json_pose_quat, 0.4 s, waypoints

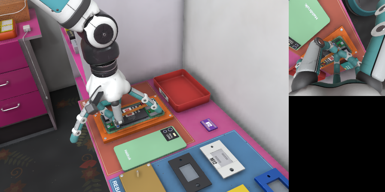R 511 115 37, 0 0 -100, -12 99 0, 5, tips 0 -10 132, 110 -36 130, 6 9 132, -7 9 132, -111 -36 130. Base. Camera 476 -384 491, 18 76 -62, 96 -29 -7
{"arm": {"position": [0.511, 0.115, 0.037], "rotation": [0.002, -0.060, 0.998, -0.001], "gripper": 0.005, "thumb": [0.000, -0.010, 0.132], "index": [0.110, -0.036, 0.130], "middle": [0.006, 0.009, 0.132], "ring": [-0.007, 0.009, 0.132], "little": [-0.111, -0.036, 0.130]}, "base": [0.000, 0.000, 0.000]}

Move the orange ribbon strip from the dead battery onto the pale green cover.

{"arm": {"position": [0.522, 0.068, 0.039], "gripper": 0.000, "thumb": [0.000, -0.008, 0.130], "index": [0.112, -0.036, 0.129], "middle": [0.005, 0.006, 0.130], "ring": [-0.005, 0.007, 0.131], "little": [-0.112, -0.036, 0.130]}}
